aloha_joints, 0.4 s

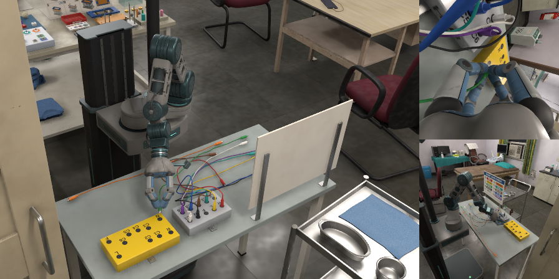R joints -66 120 27 131 -17 -25 25, 483 -185 74, 64 -43 -64, -2 -84 55, 6, tips 0 -15 157, 8 0 155, 0 10 156, -19 0 156. Torso joints 580. Base. Camera 1520 -892 1289, -60 53 -60, 63 77 5
[-1.152, 2.093, 0.470, 2.280, -0.289, -0.441, 0.428, 0.04, 0.000, -0.015, 0.157, 0.008, 0.000, 0.155, 0.000, 0.010, 0.156, -0.019, 0.000, 0.156, 0.580, 0.000, 0.000, 0.000]

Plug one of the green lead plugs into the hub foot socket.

[-1.148, 2.088, 0.436, 2.284, -0.284, -0.412, 0.439, 0.00, 0.000, -0.010, 0.154, 0.001, 0.000, 0.151, 0.000, 0.002, 0.151, -0.010, 0.000, 0.152, 0.580, 0.000, 0.000, 0.000]
